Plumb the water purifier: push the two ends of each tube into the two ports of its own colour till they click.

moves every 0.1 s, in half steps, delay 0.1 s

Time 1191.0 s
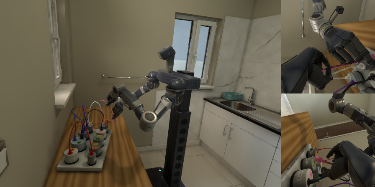C515 R457625526451565442540458419017t515525624i515570625m507544574r490540566l479539559e490617649 L443603532436577510484500401000t518460607i519447609m506455563r490457556l478458551e517593452

Rt500504500i500496500
Rt500504500i500496500
Rt500504500i500496500
Rt499504500i500496500
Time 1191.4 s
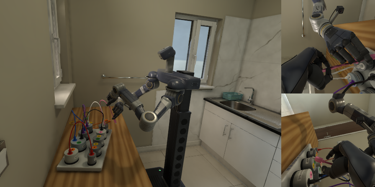C515 R457625526451565442540458419010t516530624i515566625m507544574r490540566l479539559e490617649 L443603532436577510484500401000t518460607i519447609m506455563r490457556l478458551e517593452

Rt499504500i500495500
Rt499504500i500495500
Rt500504500i500495500
Rt500505500i500495500
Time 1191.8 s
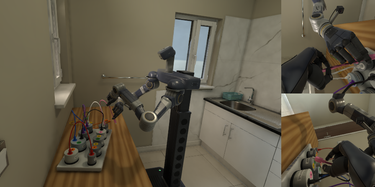C515 R457625526451565442540458419002t515535625i516560625m507544574r490540566l479539559e490617649 L443603532436577510484500401000t518460607i519447609m506455563r490457556l478458551e517593452

Rt500505500i500495500
Rt500505500i501495500
Rt500505500i501494500
Rt500507499i501493499
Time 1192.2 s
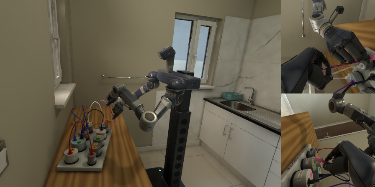C515 R457625526451565442540458419000t515538625i516557626m507544574r490540566l479539559e490617649 L443603532436577510484500401000t518460607i519447609m506455563r490457556l478458551e517593452

Rt500508499i501492498
Ri500496499
Rt501511496i502489496m500500499r500500499
Rt502515495i503484495m500500497r500500497l501500497
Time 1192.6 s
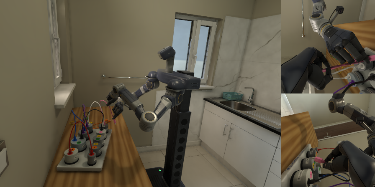C515 R457625526451565442540458419000t515540626i516556627m507544574r490540566l479539559e490617649 L443603532436577510484500401000t518460607i519447609m506455563r490457556l478458551e517593452

hold
Rm500500497r500500497
Rt501518494i502483494m500500497r500500497l501500498
R503500499t501520492i502481492m500500497l501500498
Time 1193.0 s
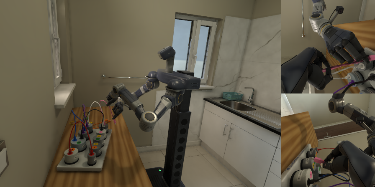C515 R457625526451565442540458419000t516539626i517554626m507544571r490540563l479539557e490617650 L443603532436577510484500401000t518460607i519447609m506455563r490457556l478458551e517594452

Rt502522491i504479491m500500497r500500497l500500498
Rt502523491i504478491m500500497r500501497l500500498
Rt500526489i501476489m500500497l500500498
Rt503526489i505474489m500500497r500501497l500501498
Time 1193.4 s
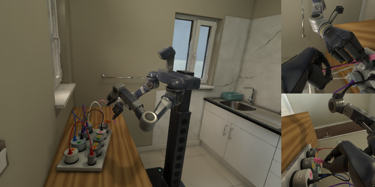C515 R457625526451565442540458419000t515539625i516553626m507544567r490540559l479539554e490617649 L443603532436576510484500401000t518460607i519447609m506455563r490457556l478458551e517594452

Rt502527488i505475488m500500497l500501498
Rr500501498
Rm500501498l500501499
Rt502526489r500501499
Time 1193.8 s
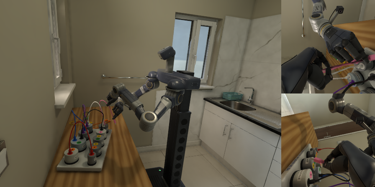C515 R457625526451565442540458419000t516541625i516552626m507544564r490541557l478540552e490617649 L443603532436576510484500401000t518460607i519447609m506455563r490457556l478458551e517594452

Rr500501499l500501499
hold
Rr500501499
hold
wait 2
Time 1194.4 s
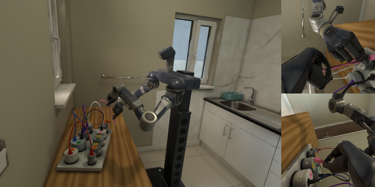C515 R457625526451565442540458419000t516541625i516553626m507545563r490543555l478542551e490617649 L443603532436576510484500401000t518460607i519447609m506455563r490457556l478458551e517594452

hold
hold
hold
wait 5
Lt504476480i506523479l500500501
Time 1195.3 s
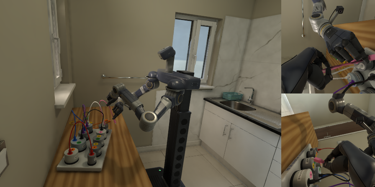C515 R457625526451565442540458419000t516541625i516553626m507545563r490543555l478542551e490617649 L443603532436576510484500401000t518460607i519447609m506455563r490457556l478458551e517594452

Lt502488490i503511490m500501504r500501504
Lt500506497i499493497m500502508l501502504
Lt500513501i499485499m500500507r500502508l501502507
Lt500516502i498483500m500500504
Rt502523490i504477490 Li498488501m500500502
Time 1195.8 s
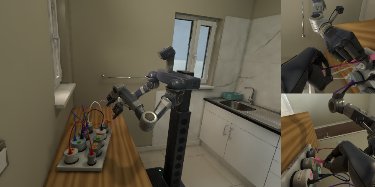C515 R457625526451565442540458419000t516541625i516553626m507545563r490543555l478542551e490617649 L443603532436576510484500401000t518465605i519442606m507457570r490459561l479460555e517594452

Rt501516494i503484494 Lt499504499i499497500m500500504r500500502l500500502
Rt500513495i502487495 Lr500500502
L510492499t500498499
Rt500514495 L525474496
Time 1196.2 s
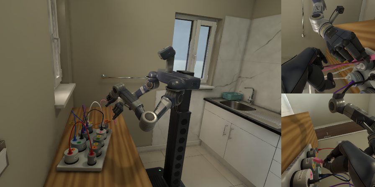C515 R457625526451565442540458419000t516540625i518552626m507545563r490543555l478542551e490617649 L443603532436577510484500401016t517475607i517431607m506457573r490459565l478461559e517593452

L538464483
L540470454
R498500496501500505500 L536484433e550506469
R489502487508500514500 L530498420e558514471
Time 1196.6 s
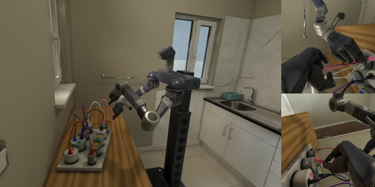C515 R457625526451565442540458419000t515540625i516553626m507545563r490543555l478542551e490617649 L449597527436576510484500401015t517474606i517431607m506456574r490460566l478461559e522592448

R478504478514500524500 L526504415e557520477
R469506470519498534500 L524508414e557522482
R463508467523496541500 L522522422501504503500e554530490
R462506466522496542500 L519544435500508507500
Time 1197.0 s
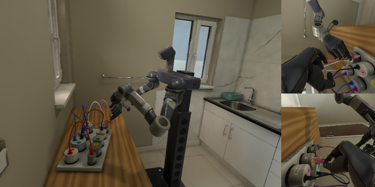C515 R450626521438560449548477415000t515540625i516553626m507545563r490543555l478542551e481614642 L455598507436576510484500401015t517474606i517431607m506456574r490460566l478461559e538598442

R461508468518498536500 L514568455503512511500
R461512471514500524500 L510586478504516516500
R463514472508500514500 L505588496503518518500e538568534
R466514476 L502574501501516514500
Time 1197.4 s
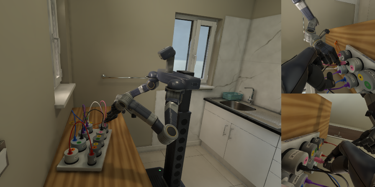C515 R442628515427552455552499415000t515540625i516553626m507545563r490543555l478542551e476612635 L458611499431570518476501403015t517474606i517431607m506456574r490460566l478461559e547611446

R473510482 L502550501501510510500
R488504493 L503524502
L502504501499502502500
L502498501
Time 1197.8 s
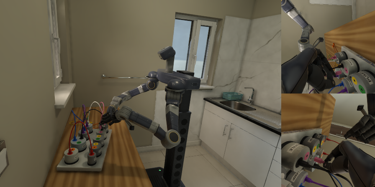C515 R436630511426550456552501415000t515540625i516553626m507545563r490543555l478542551e472610631 L458623499427564525468500405015t517474606i517431607m506456574r490460566l478461559e551619451

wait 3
L501498503
R502498501
hold
hold
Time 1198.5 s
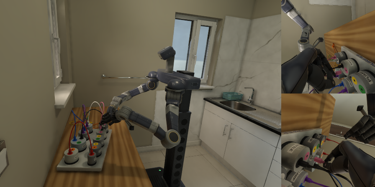C515 R436630511426550456552501415000t515540625i516553626m507545563r490543555l478542551e472610631 L457623499427564525467500405015t517474606i517431607m506456574r490460566l478461559e551619450

R503506499503500502500 L502498501
R504514500507500504500
R504516500508500502500
R503514499
hold
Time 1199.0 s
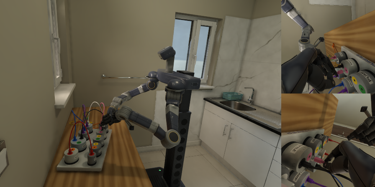C515 R436633511425551458552505415000t515540625i516553626m507545563r490543555l478542551e472610629 L457622499427564525467500405015t517474606i517431607m506456574r490460566l478461559e551619450

hold
hold
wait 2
R502496504
hold
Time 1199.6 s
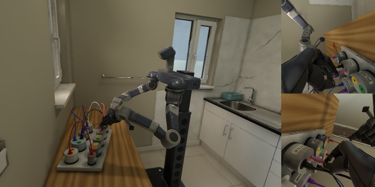C515 R436634511425551458552505415000t515540625i516553626m507545563r490543555l478542551e472610629 L457622499427564525467500405015t517474606i517431607m506456574r490460566l478461559e551619450

R501498503
hold
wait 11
R502504501
R502510501501500498500
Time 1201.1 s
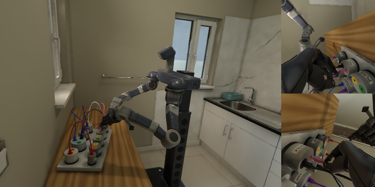C515 R436634511425551458552505415000t515540625i516553626m507545563r490543555l478542551e472610630 L457622499427564525467500405015t517474606i517431607m506456574r490460566l478461559e551619450

R502514501
R502514501
Rt501515495i503485495
Rt501517494i503483494
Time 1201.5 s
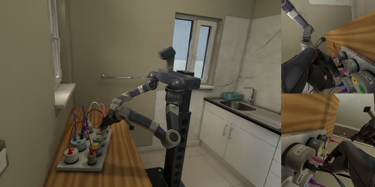C515 R436636511425551458552505415000t515540625i516553626m507545563r490543555l478542551e473611629 L458622499427564525467500406015t517474606i517431607m506456574r490460566l478461559e551618450

R502508501t501520493i503481493
Rt501522491i503479491
Rt502526489i504476489
R501514503t501527488i502475488
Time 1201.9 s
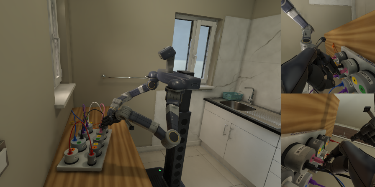C515 R436636511425551458552505415000t516540625i517552626m507545563r490543555l478542551e473611629 L457622499427564525467500405015t517474606i517431607m506456574r490460566l478461559e551619450

R500520504i504475488
R501526505
R501528505
hold
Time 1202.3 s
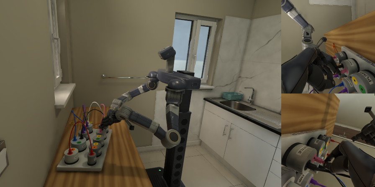C515 R436637511425550457552505415000t515541625i516553626m507545563r490543555l478542551e473612630 L458622499427564525467500406015t517474606i517431607m506456574r490460566l478461559e551618450

R501524503505500496500
R501524503
hold
Rt504525489
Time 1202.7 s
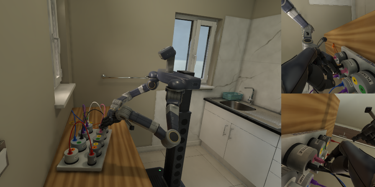C515 R436637511425551457552505415000t514542625i516553626m507545563r490543555l478542551e473612630 L458622499427564525467500405015t517474606i517431607m506456574r490460566l478461559e551618450

R501530505
R501540505
R500546507
R498548511
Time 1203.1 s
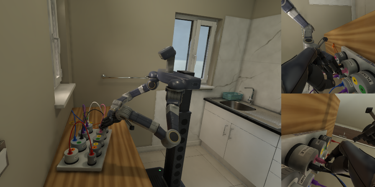C515 R436639511425550457552505415000t508543623i516554626m507545563r490543555l478542551e474612630 L458622499427564525467500405015t517474606i517431607m506456574r490460566l478461559e551618450

R491538516
R488538521t510522491
R488538521
hold
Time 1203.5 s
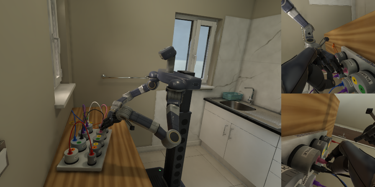C515 R436640512426550455553503415000t506546622i516556627m507545563r490543555l478542551e474612632 L458622499427564525467500405015t517474606i517431607m506456574r490460566l478461559e551618450

hold
R494526510
R497512505
R500500500
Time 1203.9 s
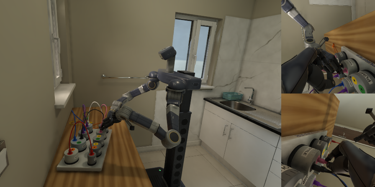C515 R436640512426551456553504415000t506546622i516556627m507545563r490543555l478542551e474612632 L458622499427564525467500405015t517474606i517431607m506456574r490460566l478461559e551618450

R505490496
R504490498
hold
hold
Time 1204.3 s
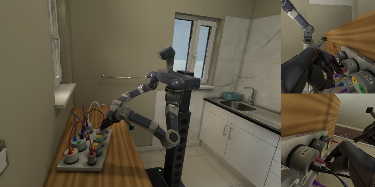C515 R436639511426553458552505415000t509545623i517554626m507545563r490543555l478542551e473612630 L457622499427564525467500406015t517474606i517431607m506456574r490460566l478461559e551619450

hold
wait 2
R504494500
R504492500
hold
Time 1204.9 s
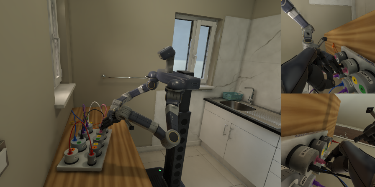C515 R436639511426553458552505415000t509545623i517554626m507545563r490543555l478542551e473612630 L457622499427564525467500406015t517474606i517431607m506456574r490460566l478461559e551618450

hold
hold
Rt507517493i503477490m500500501r500500501l500500501 Lt500499499i500502499
Rt506502498i501492496m500499505r500498503l500500503 Lt501490496i502510496m500500498r500500498l501500499
Rt505485501i498510499m500501507r500498506l501498507 Lt500498499i500503499m499500500r500500499l501500500
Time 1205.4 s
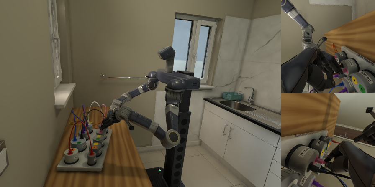C515 R437639511426553458552505415000t510545623i518554626m507545563r490543556l478542551e473612629 L457622499427564525467500405014t517473606i517432607m506456574r490460566l478461559e551619450

Rt504480501i498516499m500499509r500498509l501498504 Lt501489496i502510496m500500498r500500498l500500499
Rt503481500i497518499m500499508l500499503 Lt499503503i499497503m500500501r500500501l500500501
Rt501484500i499511500m500498505l500500502 Lt500498500i500504500m500500499r500500499l500500499
Rt500488499i499503500m500500502r500500502 Lt500506503i499494503m500500502r500500501l500500501
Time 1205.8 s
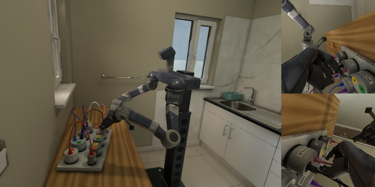C515 R437638511426552458552505415012t515529624i516567625m507544572r490540564l478540556e473612629 L458622499427564525467500405002t518465604i519440605m506457573r490460565l479461558e551618450

Rt500490499 Lt500504501m500500501
R513496514i500499500l500500501 L500486504500494493500
R535488527t499493500 L500466507498486480500
R556480544t499493501l500500501 L499446509493478468500
